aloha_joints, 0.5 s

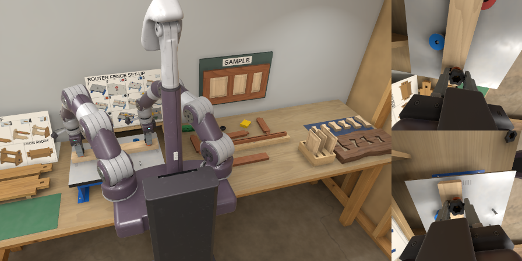R joints -27 42 25 68 0 46 112, 492 34 219, -1 0 -100, -100 -9 1, 35. L joints 23 40 24 74 0 42 -112, 493 374 218, 0 0 -100, -100 -2 0, 36. Torso joints 858. Base. Camera -716 124 1173, 77 -22 -60, -27 -96 1
[0.407, 0.703, 0.410, 1.293, 0.004, 0.736, -1.957, 0.38, -0.478, 0.735, 0.430, 1.185, -0.001, 0.795, 1.958, 0.38, 0.858, 0.000, 0.000, 0.000]

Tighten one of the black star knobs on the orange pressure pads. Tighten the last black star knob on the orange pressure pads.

[0.406, 0.699, 0.414, 1.297, -0.001, 0.727, -2.922, 0.28, -0.477, 0.726, 0.433, 1.196, 0.014, 0.777, 2.910, 0.28, 0.858, 0.000, 0.000, 0.000]
